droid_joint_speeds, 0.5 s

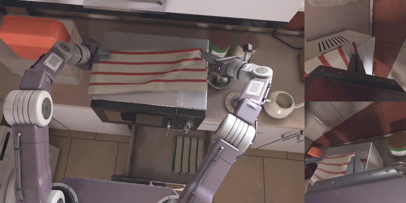R joints 28 71 43 65 66 105, 680 -267 1225, 57 62 -53, 46 -78 -42, 2. L joints 5 51 76 47 32 21, 660 139 1201, 49 -35 -80, 72 -35 60, 3. Torso joints 914. Camera 158 -109 2122, 32 4 -95, 10 -99 0

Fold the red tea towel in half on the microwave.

[-0.01, 0.04, -0.01, 0.05, -0.09, 0.03, 1.00, 0.00, 0.00, 0.00, 0.00, 0.00, 0.00, 0.94, 0.000]
